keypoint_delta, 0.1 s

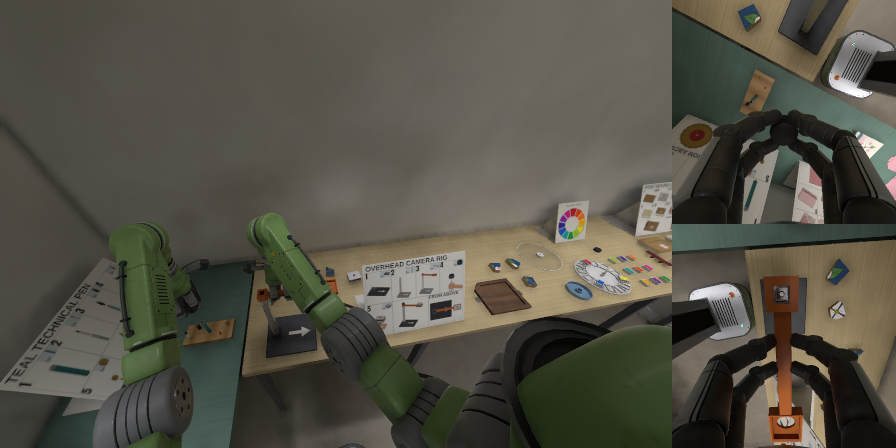R -161 613 400, 1 100 -1, -14 1 99, 11, tips 18 -14 146, 18 13 146, -18 13 146, -18 -14 146. L -409 584 336, 0 100 0, 57 0 -82, 5, tips 18 11 146, 18 -11 146, -18 -13 146, -18 13 146. Base. Camera 911, 0 64 76, 100 0 0

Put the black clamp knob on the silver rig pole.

R500505500498500510501500490t500529484i500456468m500456467r500544468 L500500500497500504503500495t500493497i502511495m502510495r502490496 B500500500
